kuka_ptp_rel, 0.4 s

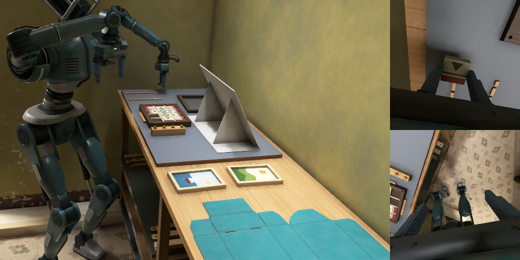R joints 117 35 -86 102 -64 103 -109, 398 -124 1176, 0 0 -100, 0 -100 0, 110. L joints 57 133 -91 107 -74 59 16, 99 621 937, 0 0 -100, 73 -69 0, 47. Torso joints 410. Base. Camera 1409 -1195 1590, -47 80 -38, 84 53 8

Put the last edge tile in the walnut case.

R: PTP_REL {A1 0.12, A2 -0.07, A3 0.06, A4 -0.13, A5 0.11, A6 0.13, A7 0.00}
L: PTP_REL {A1 -4.47, A2 -1.40, A3 7.77, A4 15.76, A5 -6.34, A6 -1.09, A7 21.65}
L: GRIP(37.5)
SET_torso({t1 -1.2})
